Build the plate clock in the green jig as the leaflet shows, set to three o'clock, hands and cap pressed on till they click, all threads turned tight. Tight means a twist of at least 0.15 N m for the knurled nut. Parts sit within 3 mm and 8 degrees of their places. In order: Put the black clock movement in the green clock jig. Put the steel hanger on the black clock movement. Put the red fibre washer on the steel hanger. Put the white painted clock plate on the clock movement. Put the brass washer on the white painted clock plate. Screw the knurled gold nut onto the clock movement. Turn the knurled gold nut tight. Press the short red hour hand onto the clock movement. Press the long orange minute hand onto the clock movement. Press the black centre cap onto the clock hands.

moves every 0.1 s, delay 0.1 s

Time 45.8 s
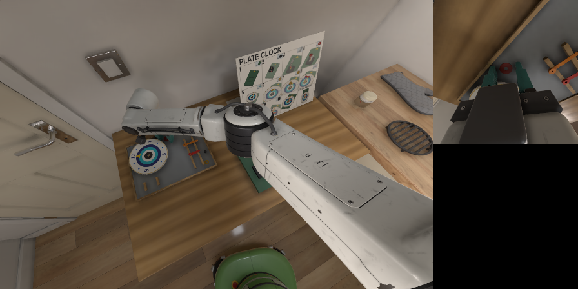C564 R441646331500600500598500478042e515565293 E490564

R500500500500500500460
hold
R500500499500500500464
hold
hold
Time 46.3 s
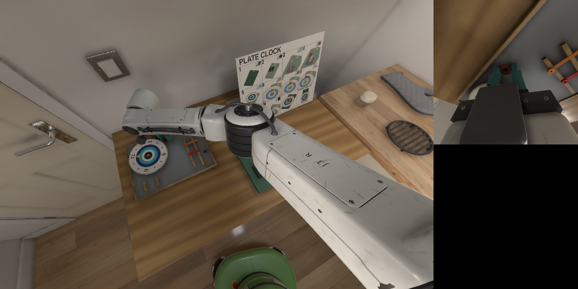C564 R441646331500600500598500478025e515565293 E490564

R500500500
hold
hold
R500491500
R500480500
R501466500e512485513
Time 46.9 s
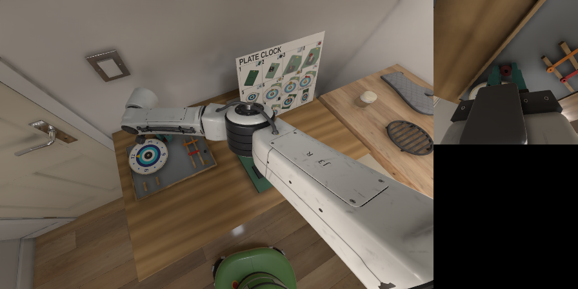C564 R441644331500600500598500478026e515565293 E490564

R505459498e518483515
R519465493500499500500e532490516
R534478487500498500500e546500514
R545490484500498500500
R549497482499498499500
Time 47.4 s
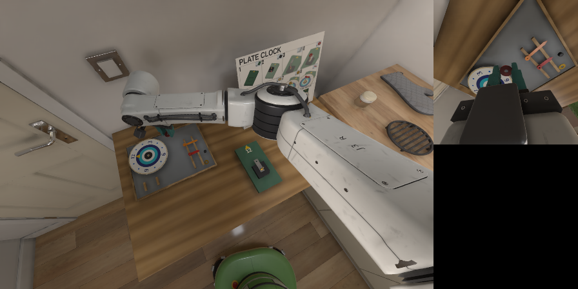C564 R448629328499600501598501479026e530560300 E490564

R550500482499497499500e553511501
R550501482e552509498
R550501481499498500500e552508494
R550501481499497500500e551507491
R550501481e550506488
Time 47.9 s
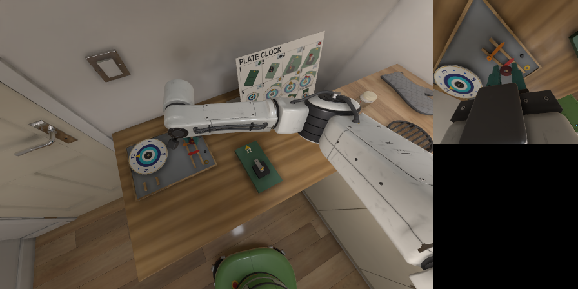C564 R474628318499600501599501483026e558566300 E490564

R550501481499498499500e549505486
R550500481499497499500e548503484
R550500482e548501481
R550500482500498500500e548499478
R549501482500497500500e547497476
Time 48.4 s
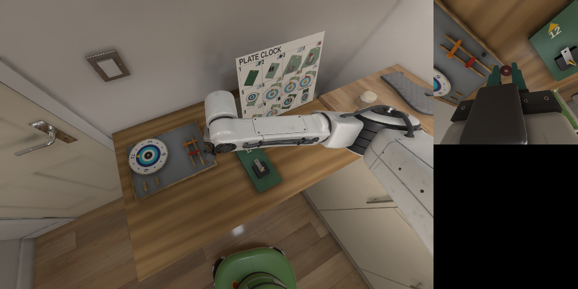C564 R500628309500600500599500488026e585568292 E490564

R549501482e546494474
R550500482499498499500
R550500482499497499500
R549500482
R544501483500498500500
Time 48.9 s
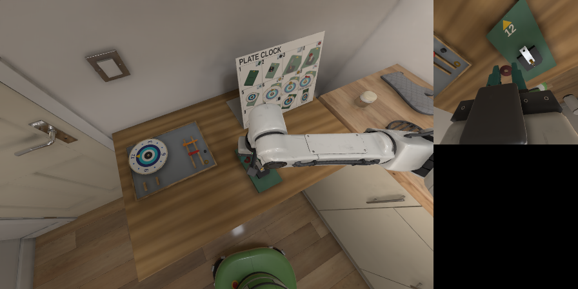C564 R529628298500600500600500493026e609564277 E490564

R539502485500498500500
R526506490
R514510495
R505508498
hold
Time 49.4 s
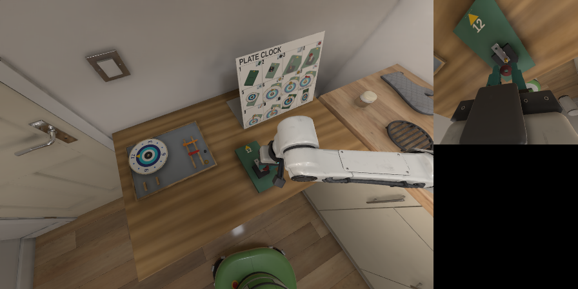C564 R543631292500600500600500495026e623561262 E490564

hold
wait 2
R499502502e499497504
R499503504e497498505
R500505503
R500507502500499500500
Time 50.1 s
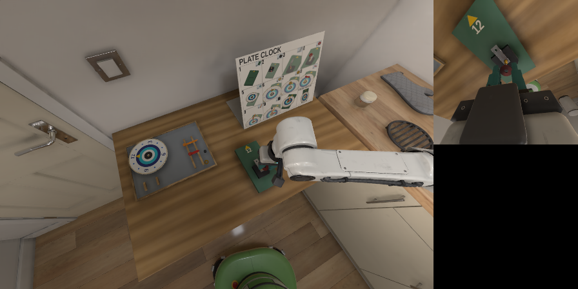C564 R543632293500600500600500495026e623561263 E490564

R500509501
R499509500
R500508500
R500508500
R500509500
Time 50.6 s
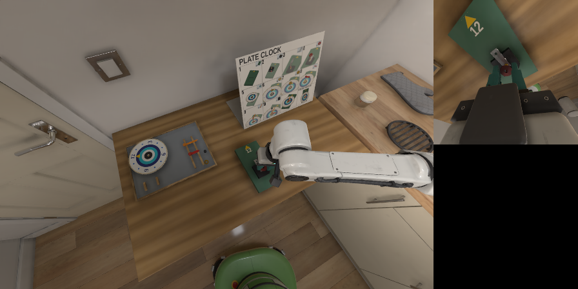C564 R543636294500600500600500496026e622563262 E490564

R500509499
R500509500
R500508500
R500505500
hold
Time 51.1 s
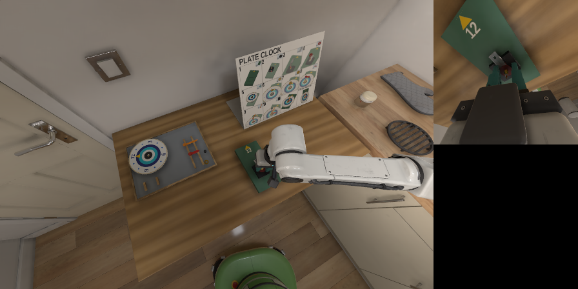C564 R543641294500600500600500496026e621566261 E490564

hold
R500500500500500500540
R500500500500500500540
R500500500500500499540
R500500500500500499540
R500500500500500500536
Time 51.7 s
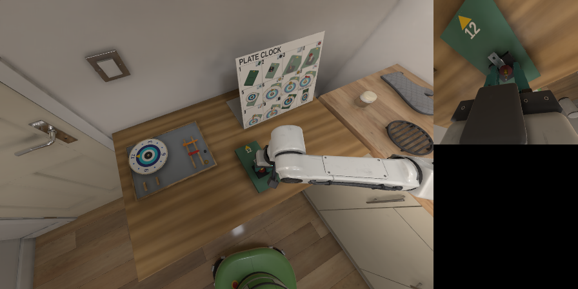C564 R543642294500600500600500496034e621566261 E490564

hold
hold
hold
hold
hold
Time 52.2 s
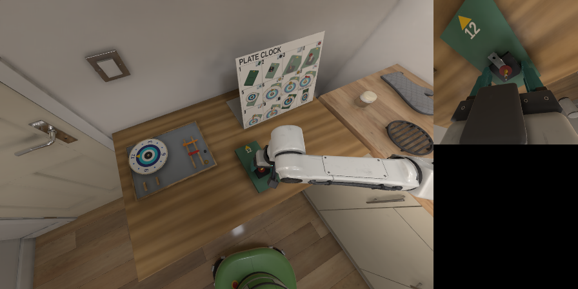C564 R543642294500600500600500496070e621566261 E490564

R500495499
R500485499500501500500
R495475501500503500500
R488467503500507500500e496492513
R474471505499512502500e486501519
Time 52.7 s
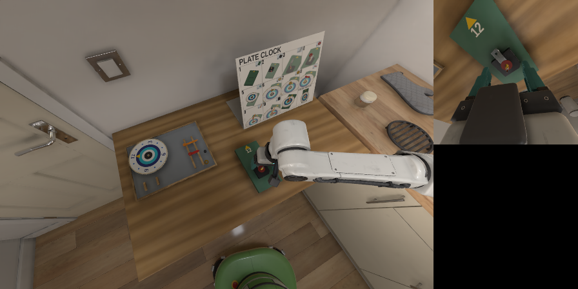C564 R542634294500600500600500492070e621564262 E490564

R459484508499518504500
R447496510500519509500
R442500511501515516500
R441499511501507521500e478529497
R441499511502497523500e482523496
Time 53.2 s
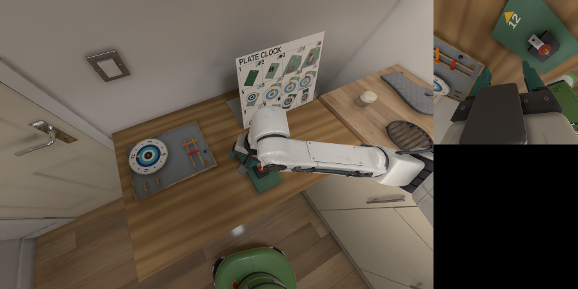C564 R518628299483599502592516466070e609574269 E490564

R441498512504491524500e483521496
R441497511505490525500e482521495
R441496511505489526500
R441496511505489526500
R441496511504489526500
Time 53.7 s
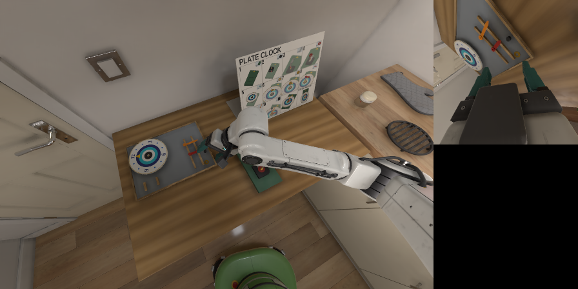C564 R486627305443582501580557481070e599585268 E490564

R442495510504489525500e473513505
R443495510505489525500e472509510
R443494509505489526500e469507513
R449497509505491524500e468505513
R459503508504493519500
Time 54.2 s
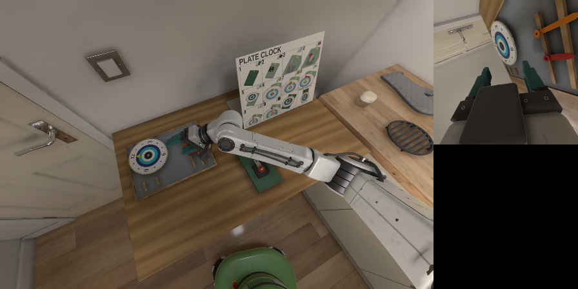C564 R456624310413549490549587500070e583591273 E490564

R472509506503495513500
R485514503502497508500
R495513501
R499507501
hold
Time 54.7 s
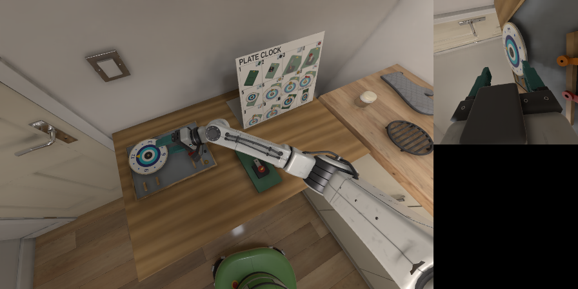C564 R445630312407534486534594505070e572594275 E490564

hold
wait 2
R499506500
R498512499
R496514499
R494512499
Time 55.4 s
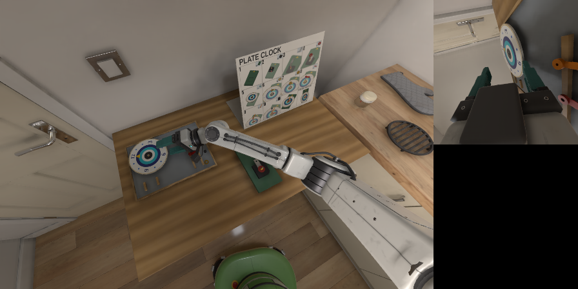C564 R445632312407535486534594505070e570595274 E490564

R492507499
R490502498
R491500499
R493500499e496498504
R496500499e498498503
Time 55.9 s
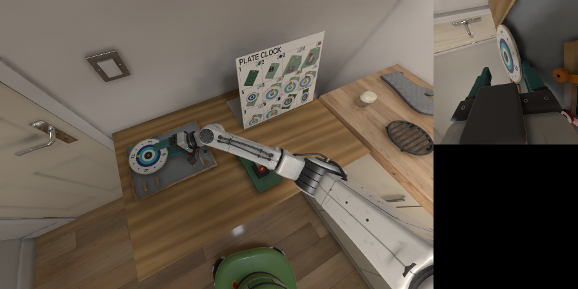C564 R441636311407535486534594505070e566596274 E490564

Re500499501
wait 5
R499500499
hold
hold
R499500499500500500460
R500500499500500501460
R500500499500500501460
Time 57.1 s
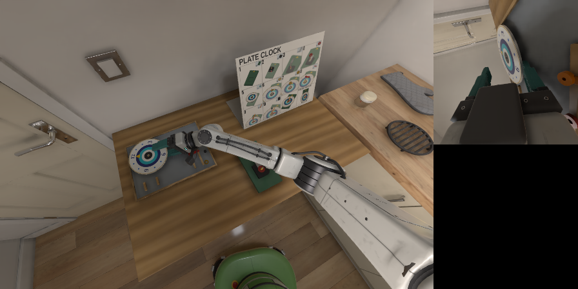C564 R440636311407535486534594506070e565596275 E490564

hold
R500499501500500500460
R500499500500500500460
R500500500500500500460
R500500500500500500467
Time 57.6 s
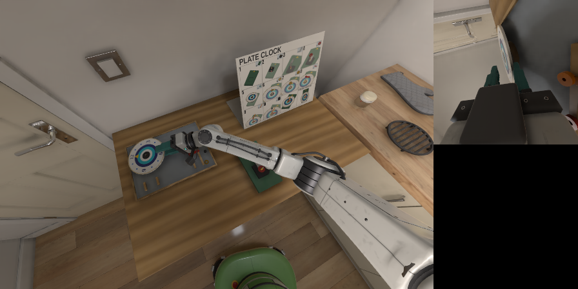C564 R439636311407534486534594506029e565596275 E490564

hold
hold
R500499500
hold
hold
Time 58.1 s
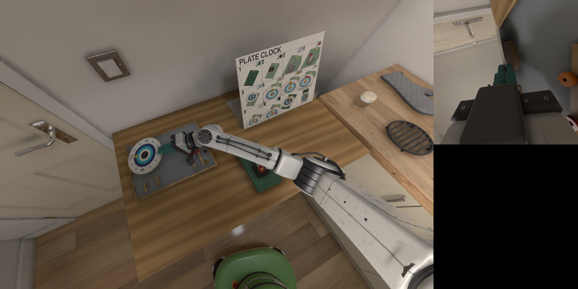C564 R439636311407533486533594506005e565596274 E490564

hold
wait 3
R501501501
hold
hold
hold
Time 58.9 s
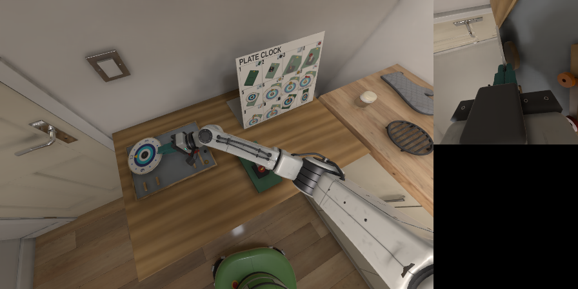C564 R439636311407533486532595505005e565596274 E490564

R501491501
R503482500500501498500
R514480498500504500500
R526482495501508505500e533508478
R535485494501511508500
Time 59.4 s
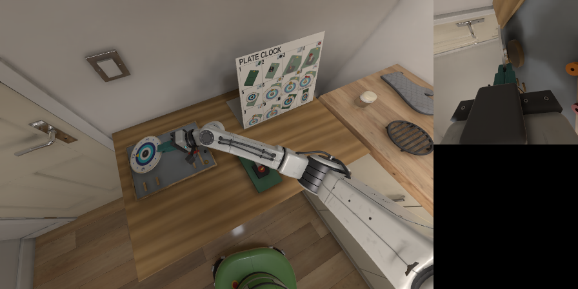C564 R442631311407535488534594505005e570595274 E490564

R539488492501511508500
R540490491501511507500
R541492492501511507500
R541493492500510507500e535499463
R542495491500508506500
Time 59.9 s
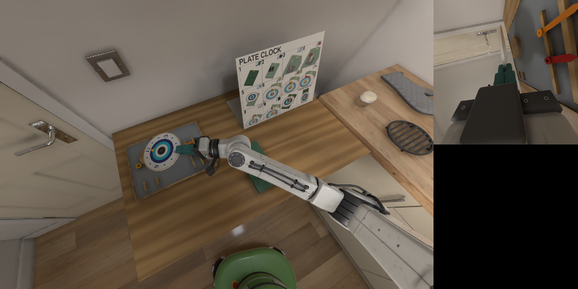C564 R463625307403523509523597501005e588602251 E490564

R543497490501507505500
R542497490501506504500
R542498491500504503500
R542499491500503503500
R543499491501504503500
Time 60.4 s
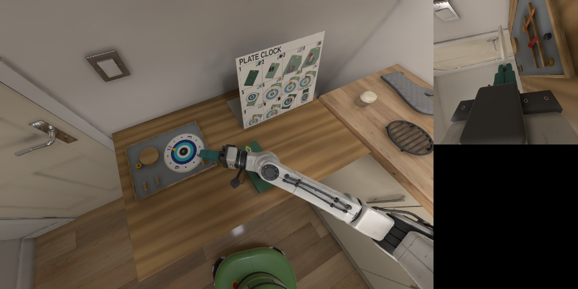C564 R483623303404516521516599499005e607595236 E490564

R543498490501504503500
R542498490501504503500
R542498491501504503500
R543498491501504503500
R543498491500504503500
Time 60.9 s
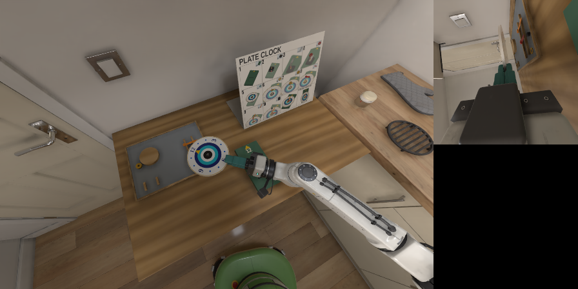C564 R508623297405512530512599499005e614592215 E490564

R543498491500504503500
R543498491501503503500
R544499491501504503500
R544499491501504504500
R544498491501504504500
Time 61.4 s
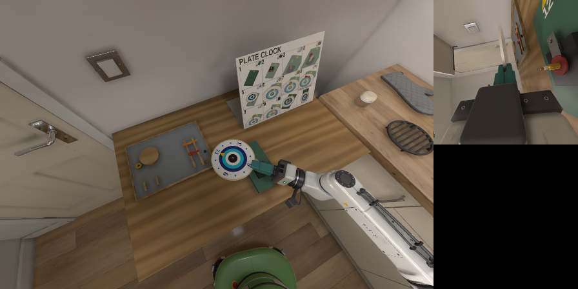C564 R531623292407508537508600498005e615588195 E490564

R543498491501504503500
R542499491501504503500
R539501492501504503500
R529505494
R519510497500502502500
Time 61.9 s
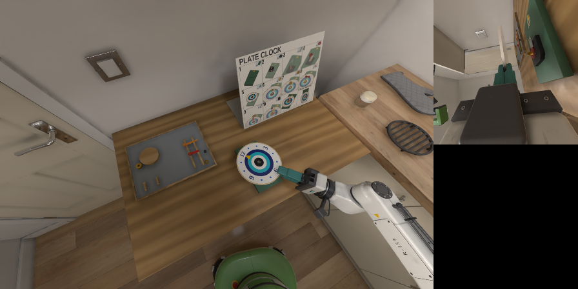C564 R551623287410504543504600499005e612585184 E490564

R509513499
R504512499
R501507500501500500500
R500502500
hold
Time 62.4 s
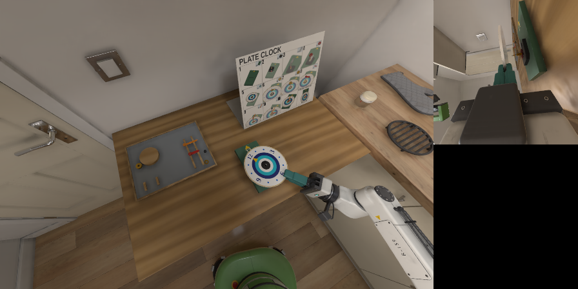C564 R558629286411502545502600499005e610587183 E490564

hold
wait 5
R499502499501500502500
R499505499
R499507500
R500508500
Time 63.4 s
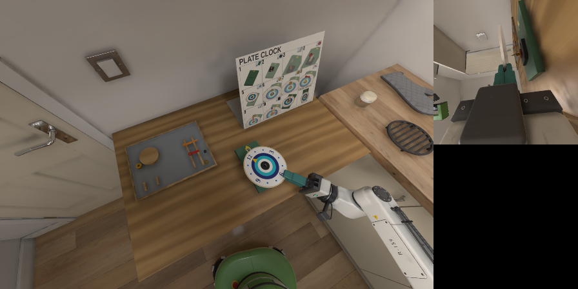C564 R558630285411501545501600500005e609588184 E490564

R500508500
R500508500499500500500
R499507500
R500506500499500499500
R500505500499500497500
